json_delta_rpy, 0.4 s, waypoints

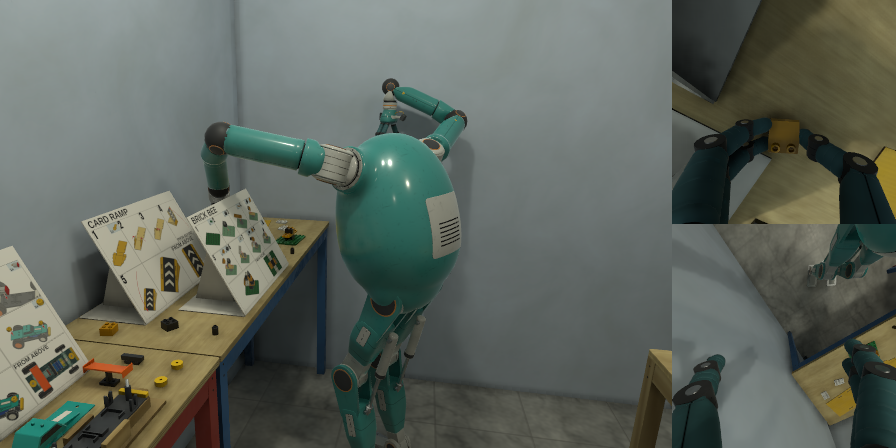R 294 -414 381, 0 1 -100, 0 100 1, 126, tips 0 -75 146, 12 74 147, -12 74 147. L 493 308 33, 1 1 -100, 86 -52 0, 26, tips 0 22 145, 12 -21 146, -12 -21 146. Base. Camera -858 1268 568, 63 -74 -26, -76 -65 2

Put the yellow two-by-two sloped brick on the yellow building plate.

{"right": {"position": {"x": -0.1, "y": 0.0, "z": 0.0}}, "left": {"position": {"x": -0.6, "y": -0.4, "z": 17.9}, "rotation": {"roll": 0.0, "pitch": 0.1, "yaw": 0.0}, "grip": 0.09, "thumb": {"thumb_x": 0.0, "thumb_y": -16.0, "thumb_z": -6.0}, "index": {"index_x": 0.0, "index_y": 13.5, "index_z": -4.6}, "middle": {"middle_x": 0.0, "middle_y": 12.6, "middle_z": -3.6}}}
